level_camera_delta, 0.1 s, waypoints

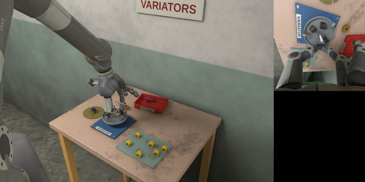R -92 574 834, 22 97 6, 45 -16 88, 9, tips 0 -17 175, 30 109 168, 0 15 177, -30 111 168. Camera 665, -1 50 87, 100 3 0

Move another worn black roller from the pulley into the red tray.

R537473543496456503491t500519492i500490506m500471485r500489507
